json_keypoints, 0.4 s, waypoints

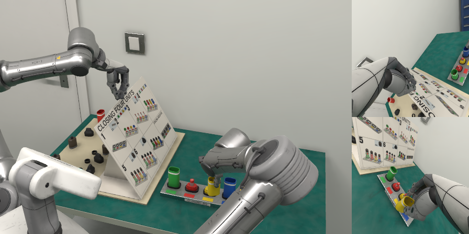R 632 7 134, 0 0 -100, 63 78 1, 20, tips 15 32 134, 26 68 135, 6 68 135, -11 46 60. L 554 363 340, 0 0 -100, -100 0 0, 0, tips 18 -46 134, 25 -58 135, 7 -54 135, -11 -44 65. Base. Camera -204 -595 959, 64 59 -50, 68 -73 0
{"right": {"points": [631.2, 6.1, 253.5, 619.0, -9.0, 133.4, 644.1, 22.3, 133.6], "thumb": [15.5, 31.6, 133.8], "index": [26.1, 68.0, 135.5], "middle": [6.3, 67.8, 135.2], "ring": [-10.8, 46.2, 60.0]}, "left": {"points": [553.8, 363.3, 460.2, 543.6, 363.2, 340.2, 563.6, 363.2, 340.2], "thumb": [17.9, -46.4, 134.0], "index": [25.4, -57.5, 135.2], "middle": [6.6, -54.0, 135.0], "ring": [-10.5, -44.4, 65.1]}, "base": [0.0, 0.0, 0.000]}

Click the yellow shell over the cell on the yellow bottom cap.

{"right": {"points": [655.6, 36.3, 253.5, 647.0, 30.2, 133.3, 668.1, 44.7, 133.8], "thumb": [17.5, 60.6, 122.8], "index": [23.0, 52.7, 129.6], "middle": [6.0, 54.0, 129.3], "ring": [-10.8, 45.3, 60.6]}, "left": {"points": [552.9, 363.3, 460.6, 542.9, 363.1, 340.6, 562.9, 363.2, 340.6], "thumb": [18.1, -49.9, 133.8], "index": [24.8, -55.7, 135.2], "middle": [6.5, -52.5, 134.7], "ring": [-10.5, -45.2, 64.8]}, "base": [0.1, -0.1, 0.000]}
